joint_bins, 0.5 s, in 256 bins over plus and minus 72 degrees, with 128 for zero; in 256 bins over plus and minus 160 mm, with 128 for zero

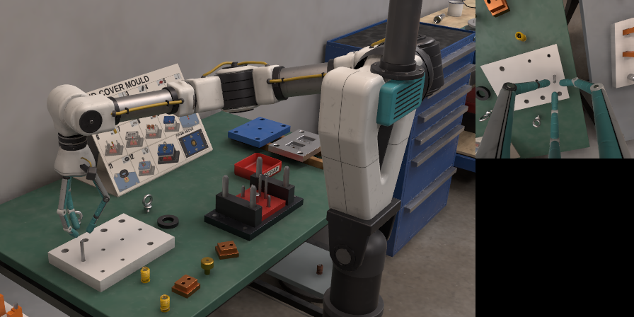R joints 74 -11 -84 64 72 -91 29, 579 214 965, 0 0 -100, 71 70 0, 24, tips 0 -18 200, 16 9 200, -16 9 200. Torso joints 469. Base. Camera -454 1026 1735, 54 -73 -42, -80 -60 3

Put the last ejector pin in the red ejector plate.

123 126 123 122 125 135 125 34 128 128 128 128 128 128 128 128 128 128 128 128 128
